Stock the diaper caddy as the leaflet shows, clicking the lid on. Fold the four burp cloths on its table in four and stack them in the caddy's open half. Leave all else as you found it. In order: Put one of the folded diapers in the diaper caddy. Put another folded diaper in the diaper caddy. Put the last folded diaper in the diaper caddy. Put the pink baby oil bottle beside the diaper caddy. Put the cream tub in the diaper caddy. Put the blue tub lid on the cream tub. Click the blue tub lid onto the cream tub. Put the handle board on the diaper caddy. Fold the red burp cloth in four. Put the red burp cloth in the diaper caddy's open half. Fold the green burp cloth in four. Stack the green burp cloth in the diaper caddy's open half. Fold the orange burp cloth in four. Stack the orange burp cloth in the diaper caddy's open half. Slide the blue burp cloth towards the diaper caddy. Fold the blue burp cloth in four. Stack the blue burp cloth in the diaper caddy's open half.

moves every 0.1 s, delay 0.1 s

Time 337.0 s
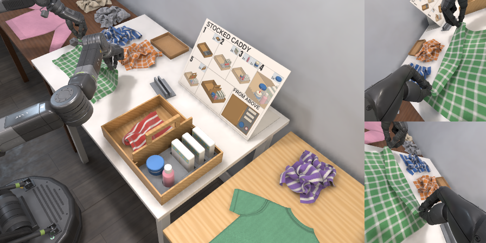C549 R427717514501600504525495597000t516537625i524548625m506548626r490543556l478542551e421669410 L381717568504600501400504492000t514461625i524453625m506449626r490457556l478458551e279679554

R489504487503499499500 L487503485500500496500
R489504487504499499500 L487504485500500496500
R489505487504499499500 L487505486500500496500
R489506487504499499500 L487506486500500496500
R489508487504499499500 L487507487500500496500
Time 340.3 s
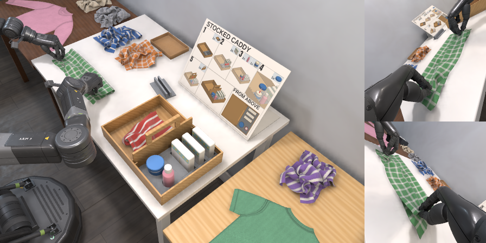C549 R408733494507595529522470593000t516537625i524548625m506548626r490543556l478542551e427683383 L359733548530595502405530492000t514461625i524453625m506449626r490457556l478458551e243690548

L499499499
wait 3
Rt504535482i495486493m498484489r500500501 Lt505465481i494514492m498517489l500500501
Rt501518492i499501499m499498495r500499502l501498503 Lt503483492i498501499m499504495r500500503l500500503
Rt500497499i500513501m500515500r500498505l501498506 Lt501505499i501485502m500489499r500504506l501502506
Rt499489500i500514500m500517500r500498508l501498507 Lt501513500i500481502m500484500r500504507l501503507
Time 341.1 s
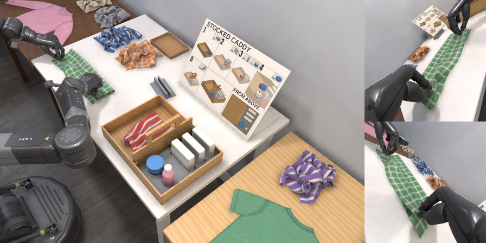C549 R408733493507595529522470593000t516537625i524548625m506548626r490543556l478542551e427683383 L358733548530595502405530492000t514461625i524453625m506449626r490457556l478458551e243690548

Rt499484501i499516500m501518501r500499507 Lt500518501i500482500m500484500r500502506l501502505
Rt499489501i500511500m500509500l500499503 Lt500512501i499490499m500492500r500500504
Rt500496500i500505500m500503500r500500502 Lt500504500i499497499m500498500l500500502
hold
Lt500499500i500501500
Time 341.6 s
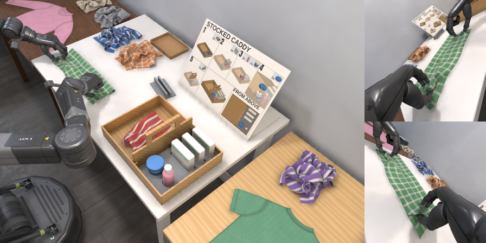C549 R408733493507595529522470593027t515526624i524568625m506568625r490540566l479539559e427683383 L358733548530595502405530492028t515475624i524432625m506432625r490460565l478461559e243690548

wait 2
R499495497 L498495499501500500500
R499491495 L496491499
R498485494499499500500 L493484499500499501500
R497481494498498500500e497482497 L491480499500499502500
R495479497496496500500 L490478500500498504500
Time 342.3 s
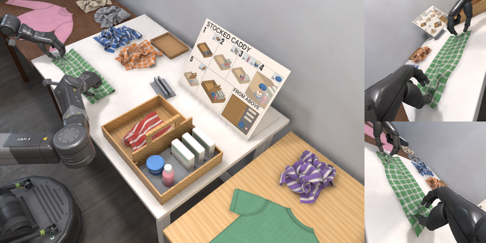C549 R407730492507596528521471593027t515526624i524568625m506568625r490540566l479539559e427681382 L356729548529596503405529492026t515474624i524433625m506432625r490460566l478461560e241689548

R495479501494494501500 L491478501499498505500
R495479504492492501500 L493477503499497507500
R494479506492491501500 L494477504499497508500
R494479506492491501500 L494477503499496508500
R494479505493491501500 L493478503499496508500
